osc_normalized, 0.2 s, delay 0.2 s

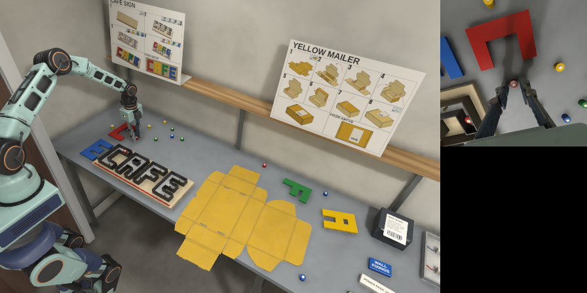R 616 100 805, 0 0 -100, 100 1 0, 29. Base. Camera -151 -836 1760, 66 36 -66, 52 -85 5

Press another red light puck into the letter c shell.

[0.002, 0.003, 0.000, 0.000, 0.000, 0.000, 0.87, 0.000, 0.000, 0.000]
